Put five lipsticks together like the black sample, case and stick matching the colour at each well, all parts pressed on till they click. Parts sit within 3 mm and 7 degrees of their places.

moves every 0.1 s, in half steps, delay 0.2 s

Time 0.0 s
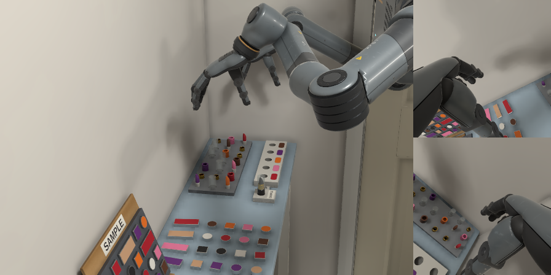C524 R533644670500600500400500510096t517487622i529606624m506607625r482607621e635633651 L503619570500600500600500490096t517513622i529394623m506393625r482393621e553587480

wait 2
Rr501490501
Rr504458495
Rr505437468
Rr503450449
Rr501479455
hold
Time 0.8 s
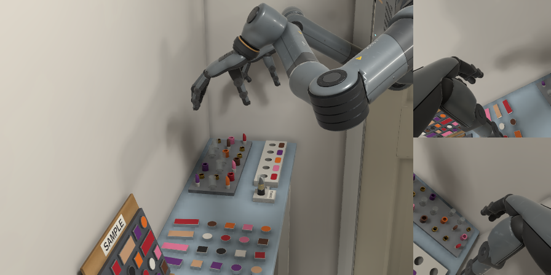C524 R533644670500600500400500510096t517487622i529606624m506607625r486561613e635633651 L503619570500600500600500490096t517513622i529394623m506393625r482393621e553587480

Rr500500493
Rr500500498
Rr500500499 B500500506
B500500520
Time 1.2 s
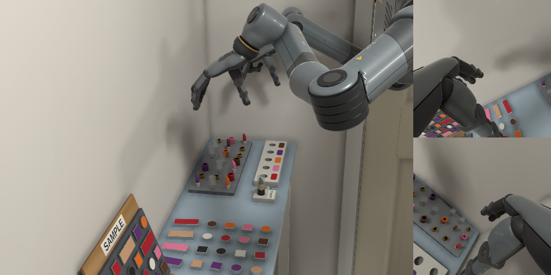C524 R533644670500600500400500510096t517487622i529606624m506607625r487540568e635633651 L503619570500600500600500490096t517513622i529394623m506393625r482393621e553587480

R499500498 B500500539
L500500496 B500500555
R499498494 L500500493 B500500562
B500500561
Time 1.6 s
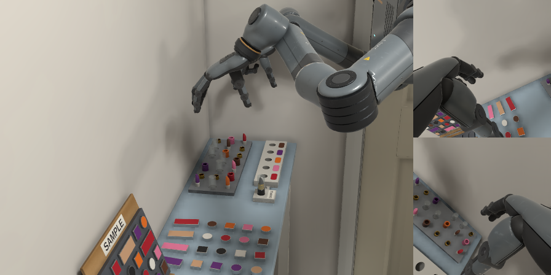C524 R530644667500600500400500506096t517487622i529606624m506607625r487540567e631633651 L503619566500600500600500494096t517513622i529394623m506393625r482393621e558587476

B500500552
B500500536
B500500516
R501502506 L500500507
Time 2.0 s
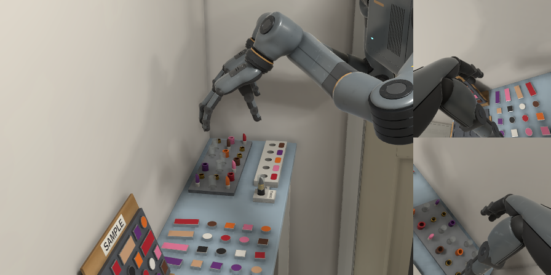C524 R514644644500600500401500487096t517487622i529606623m506607625r487540567e618633649 L508619539500600500599500513096t517513622i529394623m506393625r482393621e577587464

L499500505
hold
hold
hold
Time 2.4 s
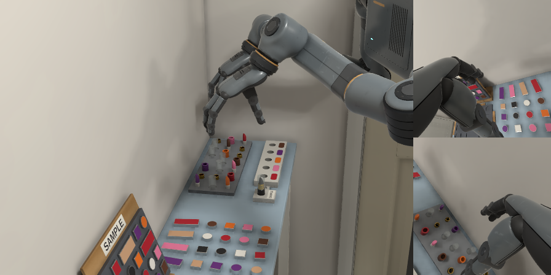C524 R512644642500600500401500484096t517487622i529606623m506607625r487540567e616633649 L509619537500600500599500516096t517513622i529394623m506393625r482393621e580587463

hold
R500508500e500508500 L500508500e500508500
R501524502e500524500 L501522502e500524500
R500538500e500538500 L500538500e500538500
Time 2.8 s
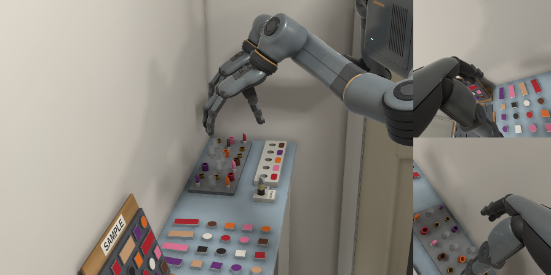C524 R512644642500600500401500484096t517487622i529606623m506607625r487540567e616633649 L509619536500600500599500516096t517513622i529394623m506393625r482393621e580587463

R500544500e500542500 L500546500e500544500
R499544498e500542500 L499546498e500544500
R500536500e498542501 L500536500e498540501
R500520500e497526502 L500520500e498524501
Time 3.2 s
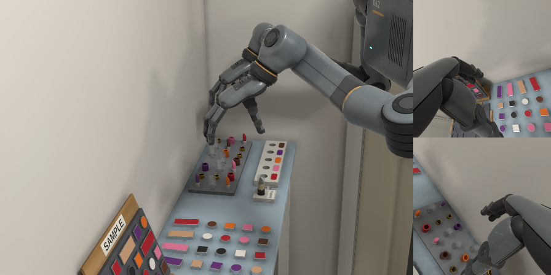C524 R512652642500600500401500484096t517487622i529606623m506607625r487540567e616640649 L509626537500600500599500516096t517513622i529394623m506393625r482393621e580594463

Re498508501
hold
hold
hold
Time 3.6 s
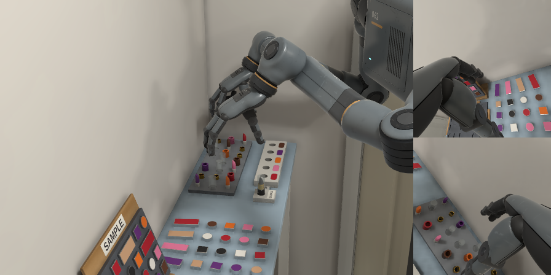C524 R512657642500600500401500484096t517487622i529606623m506607625r487540567e616646649 L509631536500600500599500516096t517513622i529394623m506393625r482393621e580599463

R500502500t500501500 L500500500
R500504500t500506502i499494501m500494500
R500508500t500511502i499489501m500488500
R502512499500508500500t500514501i499489500m500488500
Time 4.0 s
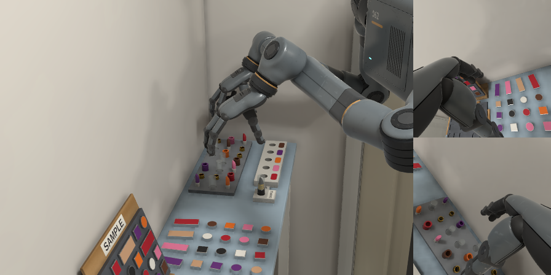C524 R512657642500600500401500484096t517487622i529606624m506607625r487540567e616646649 L509631536500600500599500516096t517513622i529394623m506393625r482393621e580599463

R503516498500516500500t500511500i499488500m500488500
R502518496500522500500t500509499i499488500m500488500e515500494
R502520496500528500500t500511500i499487500m500488500e515496503
R501522497500530500500t500514500i499488500m500488500e513498495
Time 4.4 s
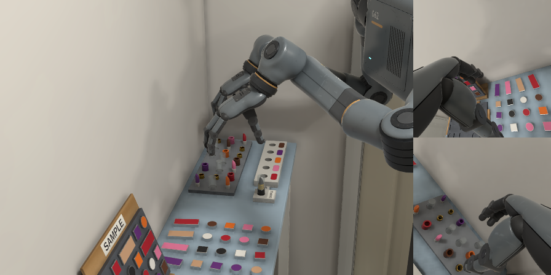C524 R513660641500600500400500492071t517503624i527590625m506591625r487540567e618646647 L509631537500600500599500516096t517513622i529394623m506393625r482393621e580599463

R502522499500530500500t500512500i499488500m500488500e510500494
R502520499500530500500t500510500i499489500m500488500e509500499
R502522496500530500500t500509500i500495500m500495500e506500494
R502522496500530500500t500502500i500497500m500495500e502500496
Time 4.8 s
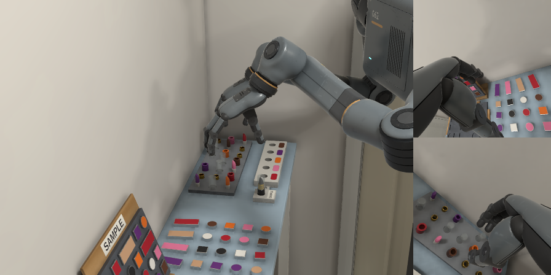C524 R513664641500600500401500514040t517518624i526573625m506575625r487540567e620646647 L509631537500600500599500516096t517513622i529394623m506393625r482393621e580599463

R501520497500530500500t500503500e501500502
R502520499500530500500t500503499i500497499m500497499r500500499e497502495
R502520499500530500500t501514497i499492499m500493498r500500497e495502496
R501520497500530500500t500503500i500499500m500498500r500500499e491502501
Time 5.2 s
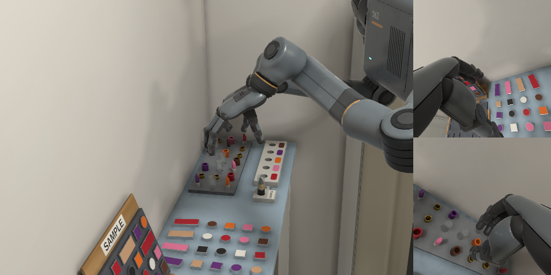C524 R513669640500600500407500536029t517523624i526569625m506569625r487540567e621646646 L509631537500600500599500516096t517513622i529394623m506393625r482393621e580599463

R500520500502530499500t500497501i500503501m500502501r500500501e490502494
R502520499502528499500e488502495
R501520497500530500500e488502503
R501520497500530500500e485504497
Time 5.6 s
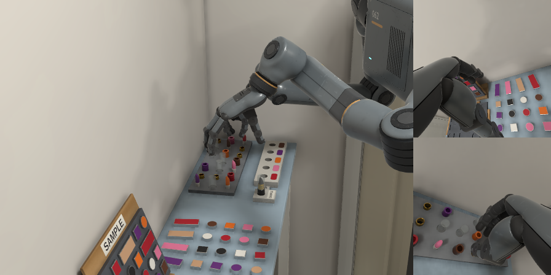C524 R513673640500600500418500557024t517527623i525568625m506567624r487540566e620646645 L509631537500600500599500516096t517513622i529394623m506393625r482393621e580599463

R500518500500530500500e482504497
R502518499500530500500e481504500
R500516500500530500500e481504495
R500512500500530500500e476504495
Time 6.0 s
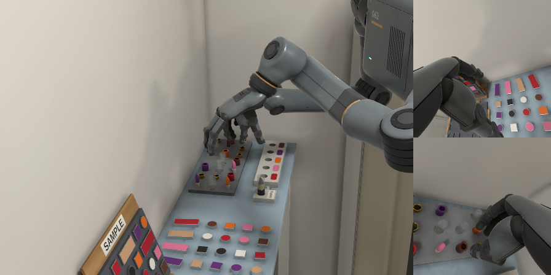C524 R514677640500600500430500572027t517525624i525569625m506568625r487540567e616647645 L509631537500600500599500516096t517513622i529394623m506393625r482393621e580599463

R502510499499528498500e475502501
R500508500500522500500e480502498
R500506500500516500500e488502491
R499502498500510500500
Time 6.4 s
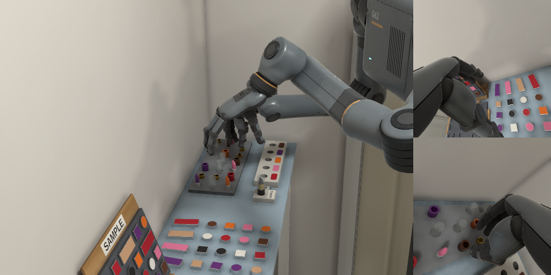C524 R514680640500600500448500586027t517525624i525569625m506568625r487540567e612648644 L509631537500600500599500516096t517513622i529394623m506393625r482393621e580600463

R500500500
hold
hold
hold
hold
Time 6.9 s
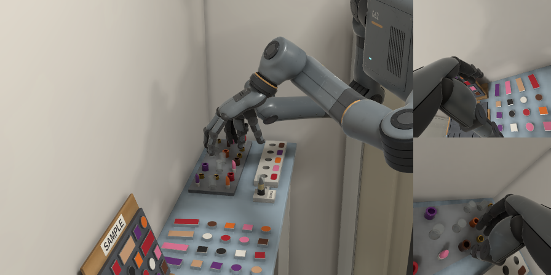C524 R514680640500600500455500590027t517525624i525569625m506568625r487540567e610648643 L509631537500600500599500516096t517513622i529394623m506393625r482393621e580599463

R493498476e486500499
R487498450e470502497
R479496429e457502490
R476496419e453504475
R478496423
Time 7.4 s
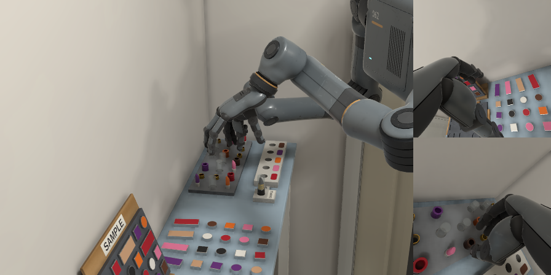C524 R512680635500600500455500590027t517525624i525569625m506568625r487540567e607648642 L509631537500600500599500516096t517513622i529394623m506393625r482393621e580599463

R483498436
R488498456
R495498475
hold
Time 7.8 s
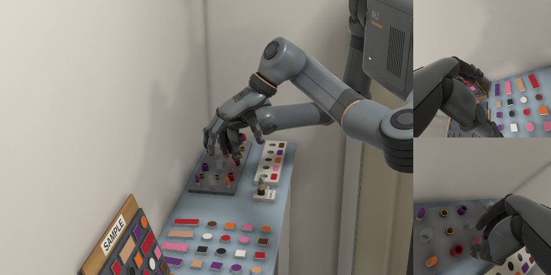C524 R508680619500600500455500590027t517525624i525569625m506568625r487540567e599649636 L509631536500600500599500516096t517513622i529394623m506393625r482393621e580599463

hold
hold
R500500500
R500500500
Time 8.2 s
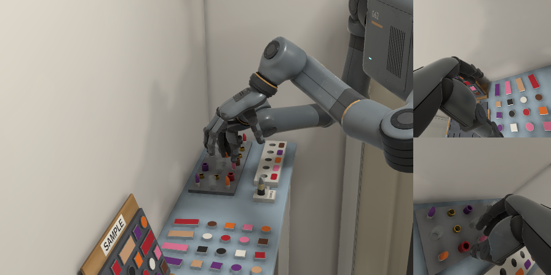C524 R507679616500600500456500590027t517525624i525569625m506568625r487540567e597649634 L509631537500600500599500516096t517513622i529394623m506393625r482393621e580599463

R501500502
B500500501
R499500503 L502500499 B500500502
R499500503 L502500496 B500500504
R501500502 L501500495500498500500 B500500506
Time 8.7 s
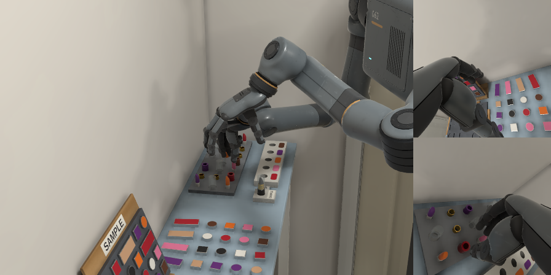C524 R508680616500600500455500590027t517525624i525569625m506568625r487540567e597649634 L509631537500600500599500516096t517513622i529394623m506393625r482393621e580599463

R502500503 L502500492 B499500507
R501500506500502500500 B499500507
R503500510 B499500508
R503500512500504500500 L502498499 B500500509
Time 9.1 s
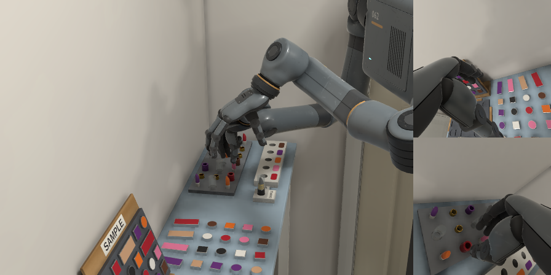C524 R507680615500600500454500589027t517525624i525569625m506568625r487540567e597649633 L510631533500600500598500519096t517513622i529394623m506393625r482393621e583599462

R502500515 L501500497500498500500 B500500510
R504500514500504500500 L500500496 B499500510
R505498516500504500500 L501500495 B499500511
R506498518500504500500 B499500512
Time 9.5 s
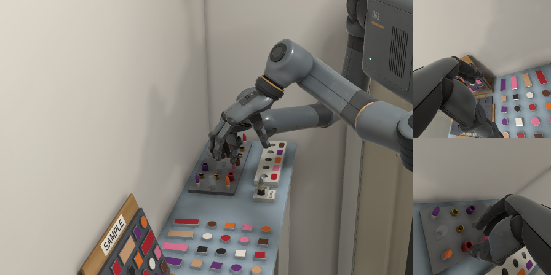C524 R507680614500600500454500589027t517525624i525569625m506568625r487540567e596649633 L512631530500600500598500522096t517513622i529394623m506393625r482393621e586599460

R507500519500504500500 L503500498 B499500513
R505500520500504500500 L501500497 B499500514
R504500523500506500500 L501500497500498500500 B499500515
R504500523500506500500 L502500496 B499500516
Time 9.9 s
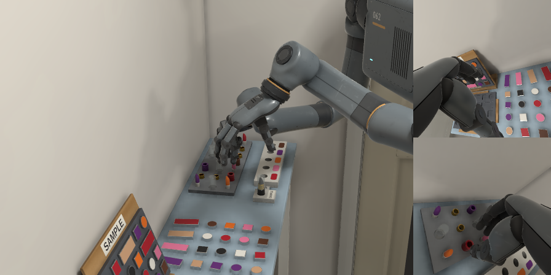C524 R507680613500600500453500588027t517525624i525569625m506568625r487540567e596649633 L514631524500600500597500526096t517513622i529394623m506393625r482393621e591599458

R507500524500506500500 L502500496 B499500516
R508500525500506500500 B499500517
R507500528502506499500e505498516 L501500497 B498500518
R506500529502506499500 L502500496 B498500519
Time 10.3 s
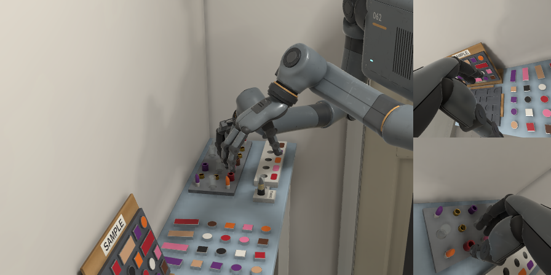C524 R507680613500600500453500588027t517525624i525569625m506568625r487540567e596649633 L518631518500600500595500531096t517513622i529394623m506393625r482393621e598599456

R507500531500508500500 L502500496500498500500 B499500519
R509500532500508500500 B499500520
R508500533500508500500 L501500497 B499500521
R508500533500508500500 L501500497 B498500521
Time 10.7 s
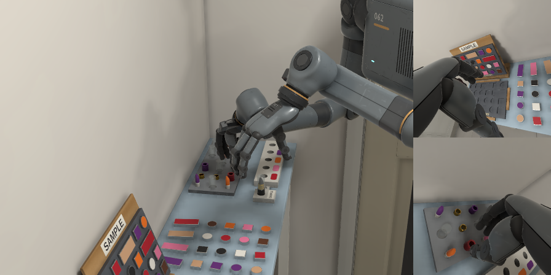C524 R506680612500600500453500588027t517525624i525569625m506568625r487540567e595649634 L522631512500600500593500536096t517513622i529394623m506393625r482393621e606599454

R509500534500508500500 B498500521
R510500536500508500500 L502498499 B498500522
R510500536500508500500 L503498498 B499500523
R510500536500510500500 B499500524
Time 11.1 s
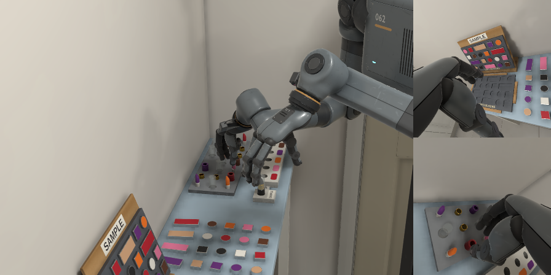C524 R506680611500600500452500588027t517525624i525569625m506568625r487540567e595648634 L527631504500600500590500543096t517513622i529394623m506393625r482393621e615599453

R509500539500510500500 L501502497500498500500 B498500524
R510500541502510499500 B498500524
R511500542502510499500 B498500524
R511498542500510500500e514496520 L501498502 B498500524
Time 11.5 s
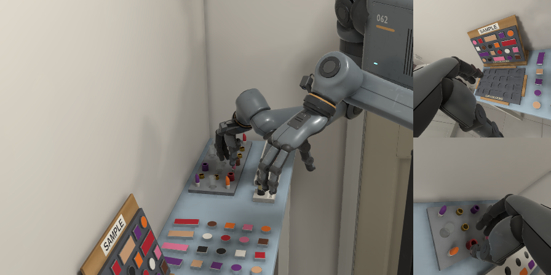C524 R506680611500600499452501588027t517525624i525569625m506568625r487540567e595648634 L533631497500600500587500549096t517513622i529394623m506393625r482393621e625599452

R510500541500510500500 B498500524
R510500541500510500500 L502498499 B498500525
R510502541500508500500 B498500525
R510500541500508500500 B499500525
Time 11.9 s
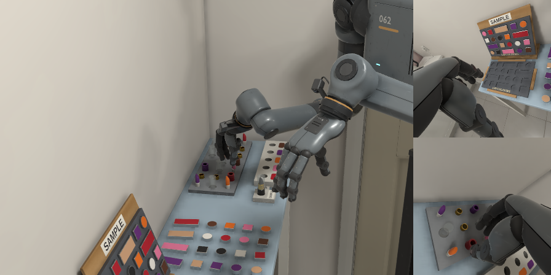C524 R506679611500600500452500588027t517525624i525569625m506568625r487540567e594647635 L540631491500600500583500556096t517513622i529394623m506393625r482393621e635599452

R511500542500510500500 L502500499 B499500525
R509500543500512500500 B498500526
R509500543502510499500 B498500526
R512500544502510499500 B498500525
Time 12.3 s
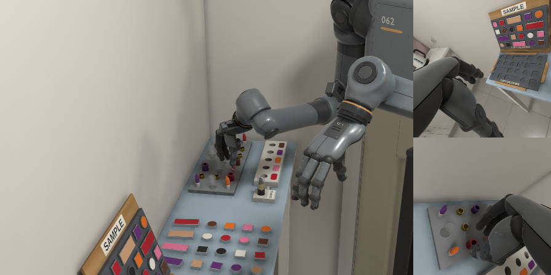C524 R506680610500600499452501588027t517525624i525569625m506568625r487540567e594646634 L549631483500600500578500563096t517513622i529394623m506393625r482393621e645599453

R512500544500510500500 B498500525
R512500544500510500500e517492518 B498500525
R512500544501510502500e516490519 B498500525
R509500543501510502500 B498500525
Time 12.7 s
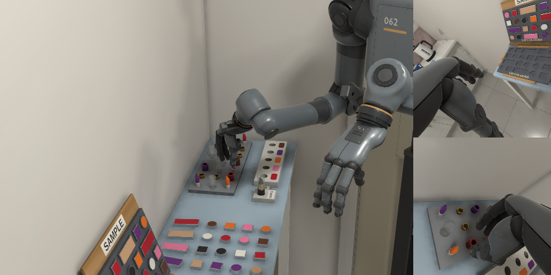C524 R506680610500600500452501588027t517525624i525569625m506568625r487540567e595645634 L557631477500600500573500569096t517513622i529394623m506393625r482393621e656599454

R509500543500510500500 L498500501 B498500525
R511500542500510500500 B498500524
R511500542500510500500 B499500524
R511500542500510500500 L499500503 B499500523
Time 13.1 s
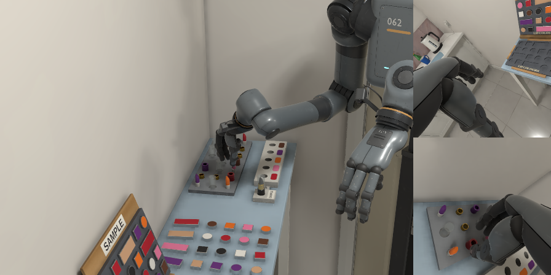C524 R506680611500600500452500588027t517525624i525569625m506568625r487540567e595643635 L566631472500600500567500574096t517513622i529394623m506393625r482393621e666599457

R510500541502510499500 B498500523
R510500541502510499500 L498500501 B498500522
R512500540500510500500e515490514 B498500523
R511500538500510500500 B498500522
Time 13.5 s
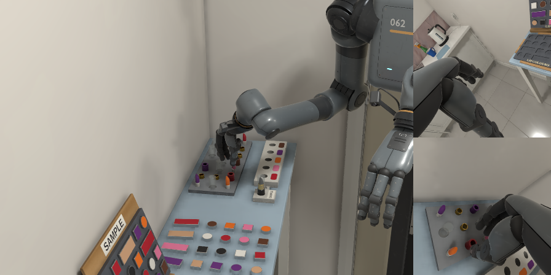C524 R506680611500600500452500588027t517525624i525569625m506568625r487540567e596642635 L573631468500600500562500578096t517513622i529394623m506393625r482393621e674599459

R508500537500508500500 L498500501 B499500521
R508500537500508500500 L498500501500502500500 B499500520
R508500537500508500500 L496500500 B499500520
R509500534500508500500 B498500520
